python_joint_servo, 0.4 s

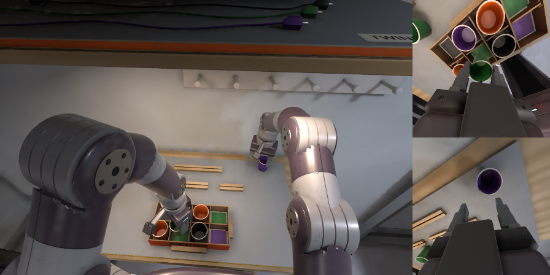R joints 0 51 3 76 -1 47 19, 577 -187 106, 6 -1 -100, -30 -95 -1, 62. L joints -20 0 29 130 -1 21 -24, 285 110 128, 0 1 -100, -70 -71 0, 47. Torso joints 706. Base. Camera 25 5 766, 72 4 -70, 6 -100 0
right.servo_j([-0.007, 0.886, 0.053, 1.324, -0.011, 0.820, 0.324])
right.gripper.move(0.062)
left.servo_j([-0.345, -0.002, 0.501, 2.269, -0.018, 0.374, -0.419])
left.gripper.move(0.047)
torso.move(0.706)
base.move(0.000, 0.000, 0.000)

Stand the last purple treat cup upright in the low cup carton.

right.servo_j([0.062, 1.026, -0.009, 1.121, -0.010, 0.926, 0.177])
left.servo_j([-0.345, -0.002, 0.503, 2.270, -0.020, 0.372, -0.418])
left.gripper.move(0.046)
